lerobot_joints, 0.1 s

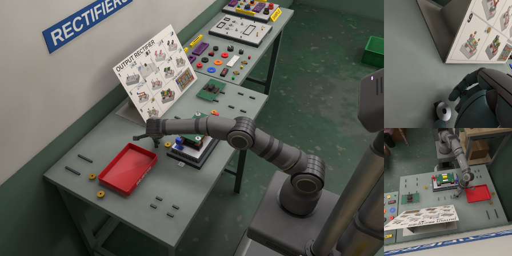R joints -11 56 2 52 -41 65 87, 655 28 7, 0 0 -100, 51 -86 0, 19, tips 14 17 91, 14 61 91, 6 36 62. Torso joints 421. Base. Camera 65 777 1032, 35 -62 -71, -87 -49 0
{"j1.pos": -10.9, "j2.pos": 56.4, "j3.pos": 2.1, "j4.pos": 51.7, "j5.pos": -41.0, "j6.pos": 64.8, "j7.pos": 87.0, "grip.pos": 24, "thumb_x.pos": 13.8, "thumb_y.pos": 16.8, "thumb_z.pos": 90.9, "index_x.pos": 13.8, "index_y.pos": 61.3, "index_z.pos": 91.1, "middle_x.pos": 5.6, "middle_y.pos": 36.3, "middle_z.pos": 62.5, "t1.pos": 421.0, "forward.pos": 0.0, "left.pos": 0.0, "turn_left.pos": 0.0}

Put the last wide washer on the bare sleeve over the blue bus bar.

{"j1.pos": -10.9, "j2.pos": 56.3, "j3.pos": 2.1, "j4.pos": 51.8, "j5.pos": -41.0, "j6.pos": 64.9, "j7.pos": 87.0, "grip.pos": 15, "thumb_x.pos": 13.8, "thumb_y.pos": 22.8, "thumb_z.pos": 89.9, "index_x.pos": 13.8, "index_y.pos": 56.3, "index_z.pos": 91.1, "middle_x.pos": 5.7, "middle_y.pos": 36.3, "middle_z.pos": 62.6, "t1.pos": 421.0, "forward.pos": -0.2, "left.pos": 0.0, "turn_left.pos": 0.0}
